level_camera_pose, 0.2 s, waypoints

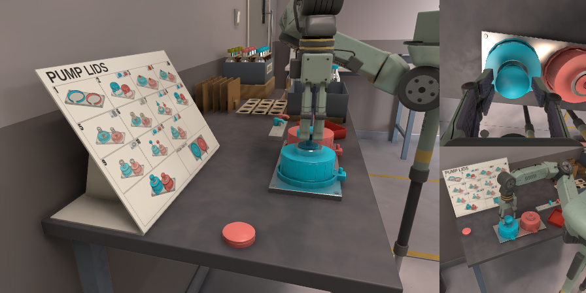R 181 194 620, 0 100 0, 18 0 98, 59. Base. Camera 315, -1 35 94, 100 2 0
R545548405500600500518500598059 B500500500

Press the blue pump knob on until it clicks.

R545548405500600500518500598061
